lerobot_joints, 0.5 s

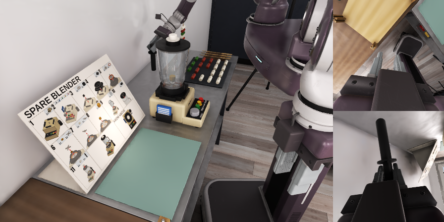R joints 53 66 30 47 -112 -59 -138, 504 -477 163, 66 45 -60, -58 82 -2, 25. L joints 62 8 30 111 0 32 -51, 210 466 310, 0 -1 -100, 20 -98 1, 32. Torso joints 823. Base. Camera 410 730 632, 1 -81 -58, -100 -1 -1
{"right_j1.pos": 52.6, "right_j2.pos": 66.5, "right_j3.pos": 30.4, "right_j4.pos": 46.9, "right_j5.pos": -111.8, "right_j6.pos": -59.3, "right_j7.pos": -138.2, "right_grip.pos": 27, "left_j1.pos": 61.8, "left_j2.pos": 8.2, "left_j3.pos": 29.6, "left_j4.pos": 111.1, "left_j5.pos": 0.1, "left_j6.pos": 31.5, "left_j7.pos": -50.5, "left_grip.pos": 35, "t1.pos": 822.8, "forward.pos": 0.0, "left.pos": 0.0, "turn_left.pos": 0.0}

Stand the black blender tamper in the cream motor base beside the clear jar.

{"right_j1.pos": 52.6, "right_j2.pos": 58.0, "right_j3.pos": 32.3, "right_j4.pos": 54.0, "right_j5.pos": -131.1, "right_j6.pos": -70.1, "right_j7.pos": -145.7, "right_grip.pos": 0, "left_j1.pos": 61.9, "left_j2.pos": 8.3, "left_j3.pos": 29.6, "left_j4.pos": 111.0, "left_j5.pos": 0.1, "left_j6.pos": 31.6, "left_j7.pos": -50.6, "left_grip.pos": 35, "t1.pos": 822.8, "forward.pos": 0.0, "left.pos": 0.0, "turn_left.pos": 0.0}
